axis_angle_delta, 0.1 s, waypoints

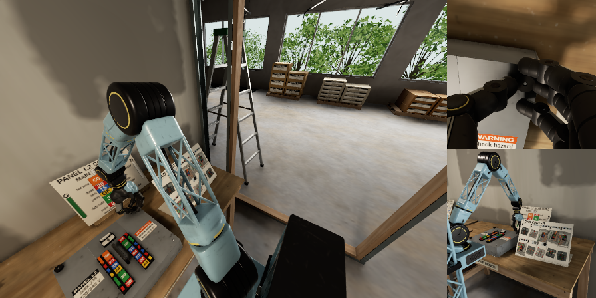R 667 -22 115, -2 0 -100, 10 -100 0, 18, tips 0 -17 175, 30 4 173, 0 25 179, -30 4 173. Base. Camera -14 129 836, 44 -70 -56, -84 -53 0

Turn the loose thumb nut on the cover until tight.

position: 0.4 -0.2 0.1; rotation: -0.02 -0.03 -1.00 17.8; gripper: 0.3; thumb: 0.0 2.2 -1.0; index: 0.0 0.0 0.0; middle: 0.0 -2.2 -0.8; ring: 0.0 0.0 0.0
base: 0.0 0.0 0.0
